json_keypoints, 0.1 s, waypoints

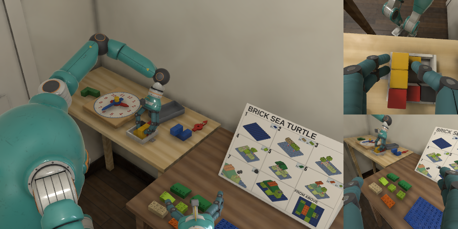R 444 -342 225, 30 91 -28, 95 -28 13, 126, tips 0 -75 146, 12 74 147, -12 74 147. L 424 232 58, -44 -31 -84, -55 83 -2, 36, tips 0 27 145, 12 -26 147, -12 -26 147. Base. Camera 182 -974 1013, 24 78 -58, 96 -29 1
{"right": {"points": [407.3, -451.3, 258.5, 374.1, -321.6, 215.9, 513.2, -362.1, 234.7], "thumb": [0.0, -74.9, 145.6], "index": [11.5, 73.6, 146.7], "middle": [-11.5, 73.6, 146.7]}, "left": {"points": [476.1, 268.9, 159.3, 408.1, 255.0, 57.5, 439.0, 208.5, 58.5], "thumb": [0.0, 27.0, 145.2], "index": [11.5, -25.9, 146.6], "middle": [-11.5, -26.0, 146.6]}, "base": [0.0, 0.0, 0.000]}

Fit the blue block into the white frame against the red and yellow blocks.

{"left": {"points": [476.9, 269.7, 162.8, 408.9, 255.7, 61.0, 439.8, 209.4, 62.0], "thumb": [0.0, 26.8, 145.3], "index": [11.5, -26.1, 146.6], "middle": [-11.5, -26.2, 146.6]}, "base": [0.1, 0.4, 0.000]}
